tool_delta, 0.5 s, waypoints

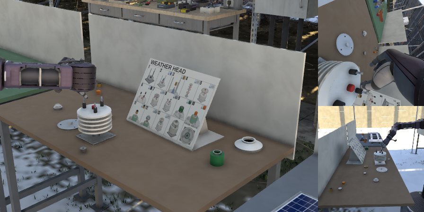R -318 604 1689, 49 82 30, -51 -1 86, 31, tips 12 11 106, 13 71 107, 5 38 79, -8 33 55, -18 33 50. Base. Camera 791, 0 36 93, 100 1 0

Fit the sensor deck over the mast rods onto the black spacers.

R500500500500500500549t500480498i507519497m501552526r500500500l500500500 B500500500
